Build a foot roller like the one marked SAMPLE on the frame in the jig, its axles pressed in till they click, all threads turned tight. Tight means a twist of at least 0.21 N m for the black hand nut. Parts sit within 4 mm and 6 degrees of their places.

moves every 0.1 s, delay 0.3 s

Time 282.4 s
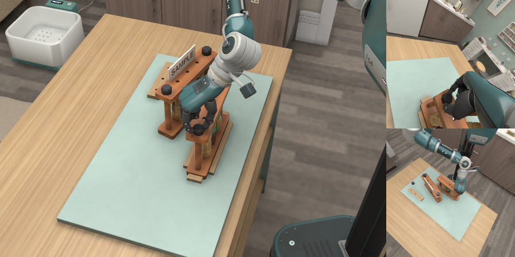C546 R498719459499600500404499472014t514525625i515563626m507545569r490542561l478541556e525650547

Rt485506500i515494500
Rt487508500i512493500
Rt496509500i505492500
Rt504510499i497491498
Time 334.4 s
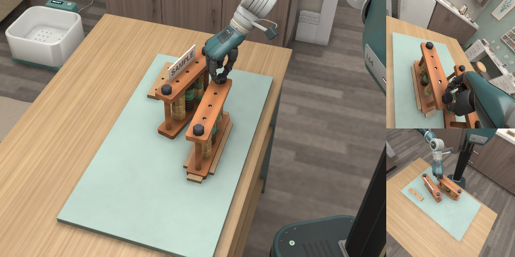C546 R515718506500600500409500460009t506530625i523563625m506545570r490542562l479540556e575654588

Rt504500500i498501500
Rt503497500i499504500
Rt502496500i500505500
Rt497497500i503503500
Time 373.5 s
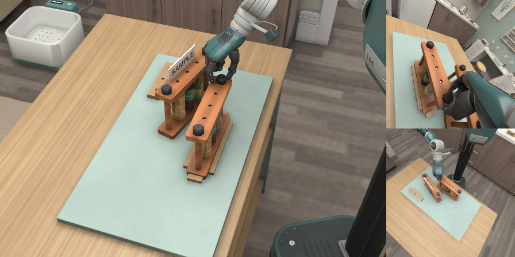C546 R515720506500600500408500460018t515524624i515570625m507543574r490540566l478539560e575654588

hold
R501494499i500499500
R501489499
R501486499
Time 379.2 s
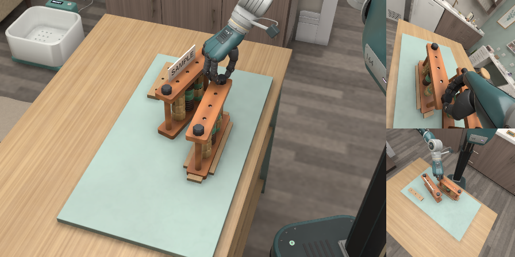C546 R514719506499600500413499451019t515526624i524561626m506560625r490540561l479540555e577654588

R501500499501510500500
R502499499501510500500t506525492i497486495m499487495r500501498l500501498
R501499499500510500500t508528490i497484494m499486494
R501500499500509500500t509531488i496483493m498484492r499501499l500501499
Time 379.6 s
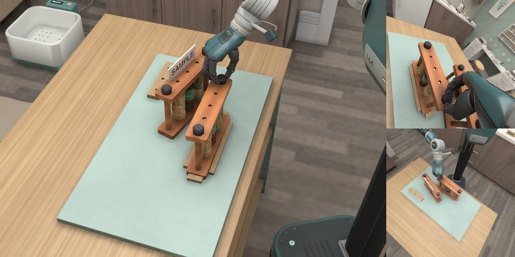C546 R514719506499600500406499465019t512526624i524560625m507561625r490540558l479540553e574654588

R502499499500507500500t510532488
R502499499501506500500r499502499
R501499500501506500500i497483493m501485493
R501499499500506500500
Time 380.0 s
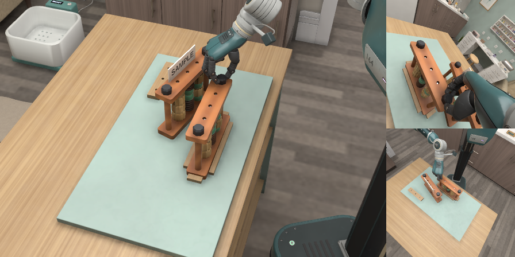C546 R514719506499600500403499477018t511527624i524560625m505560625r490541556l478541551e571654587

R502499499500506500500
R502499499500506500500
R502500499501506500500t511532488
hold
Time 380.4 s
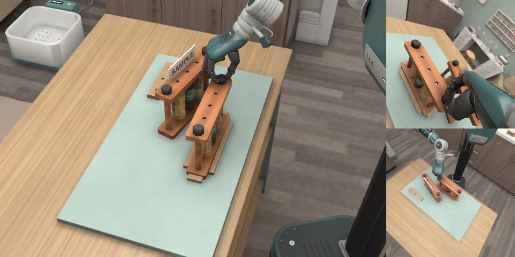C546 R514719506499600500401499485018t512526624i524560625m507560625r490543556l478542551e569655586

R502499499500503499500
Rt512532487i496483493
R501499499500503500500
hold
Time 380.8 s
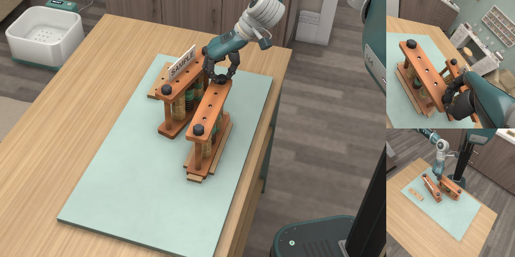C546 R514719506499600501400499491018t512526624i524559625m507560625r490543556l478542551e567655585

R502499498500502500500
R502499498500502500500
R502499498500503500500
R501500499t512533487
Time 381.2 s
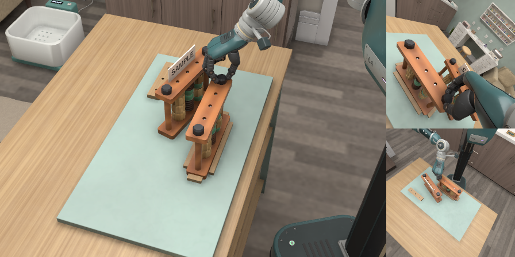C546 R514719506499600501400499494019t513526624i524560625m507560625r490543556l478542551e567655585

R501500499501502499500
R501499499501503499500
hold
R502499499500503500500
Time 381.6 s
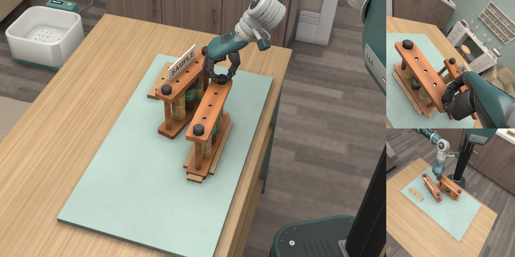C546 R514719506499600500400499496019t514526624i523560625m507560625r490543556l478542551e566655584

hold
R502499498500502500500
R501500499500502500500
R501500499500503500500
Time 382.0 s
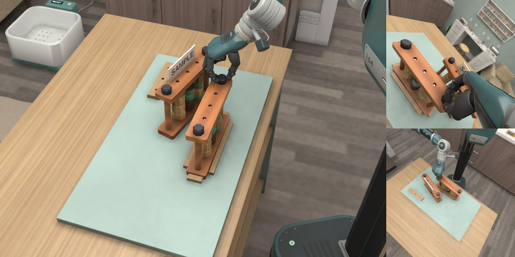C546 R515719506499600501400499499019t514526624i523560625m507560625r490543556l478542551e565655584

hold
R502499498500502499500t512533486i497482492
hold
hold
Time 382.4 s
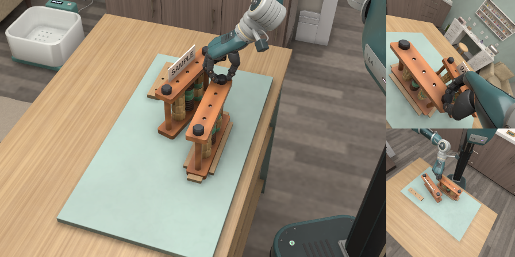C546 R514719506499600501400499502019t514526624i523560625m507560625r490543556l478542551e564655583

hold
R501500499500502500500
R501500499500504500500
R501499498500505499500
R502499498500506499500
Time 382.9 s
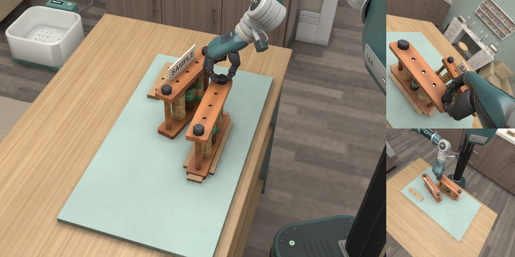C546 R514719506499600501400499503018t514526624i524560625m507560625r490543556l478542551e564655583

R501499499500506500500e496497499
R502499499500505500500
R502499498500505500500t513533486i496482492m498485493
R501499498500506499500
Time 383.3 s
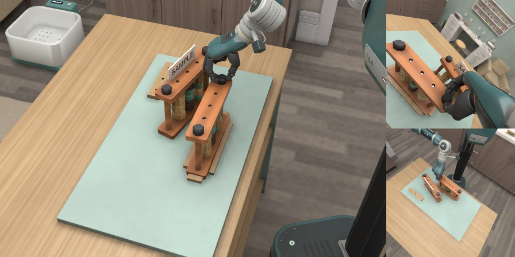C546 R514719506499600500400499509018t514526624i524559625m507560625r490543556l478542551e562656582

hold
hold
R502499499
Rm499486493
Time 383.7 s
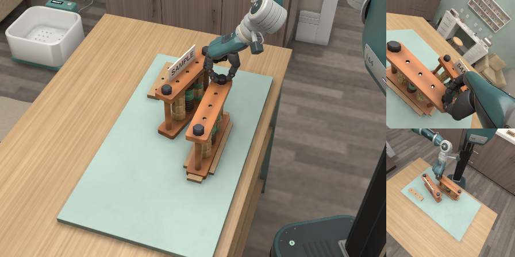C546 R514719506500600500401500515018t515526624i523560625m506560625r490543556l478542551e560655581

Rt510524492i498486494m499489495
Rt504509498i499495498m500496498
R501499499500500500500t500499500i500501500m501500500
Rt500499500i499501500m501501500
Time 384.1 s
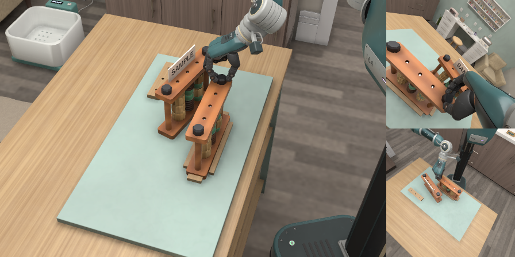C546 R514719506500600500401500515018t515526624i524560625m505560625r490543556l478542551e559655581

R501497499t500498500i499502500m500501500
R500487499t500498500i500502500m500502500
R497475499501500500500t500496500i500506500m500507500r500499501l500499501
R489466503t501492500i500512500m500513500r500499502
R480462506t501488500i500516500m500516500r500498506l501498505
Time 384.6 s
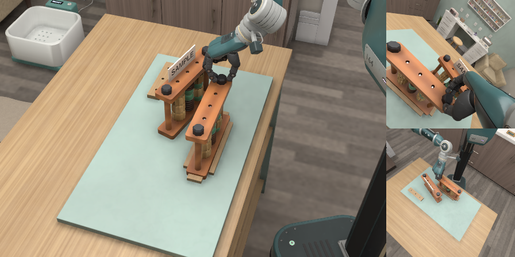C546 R514719506500600500401500515024t514524624i523563625m506563626r490543556l478542551e560655581

R473463509t500488500i500516500m500515500r500499504l501499503
R471468509t500493500l501499506
R475474508r501498503
R481480506500500501500l500499504
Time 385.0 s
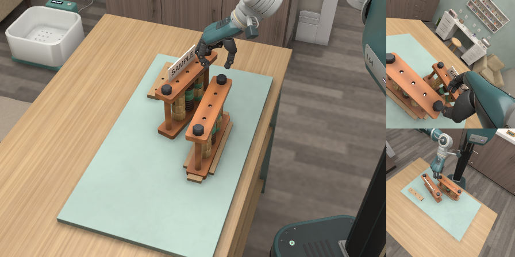C546 R510706507500600501401500515043t515516624i523574625m506575626r490541558l478540553e561652582

R490488503r500499503l500500502
hold
hold
Rr500501501
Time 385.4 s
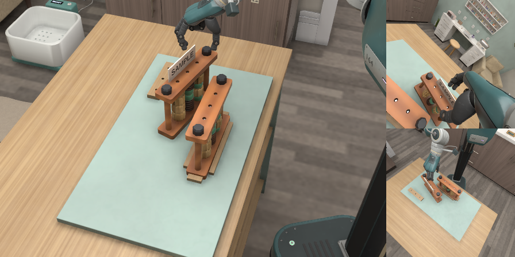C546 R499695511500600501401500515060t515509624i524584625m506584626r490539563l479539559e560649582

Rr500501501
Rr500501501
hold
hold
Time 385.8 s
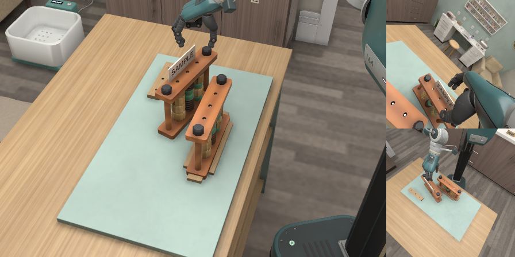C546 R498694511499600501401499515060t515509624i524584625m506584626r490539565l478539560e560649581

hold
hold
hold
hold
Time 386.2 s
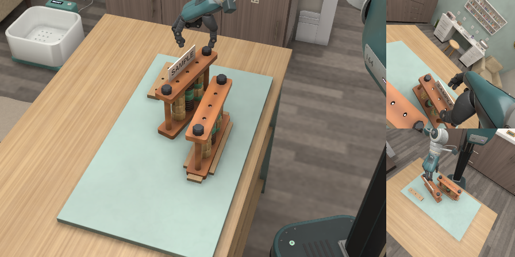C546 R498694511499600501401499515060t515509624i524584625m506584626r490540566l478539560e560649581

done
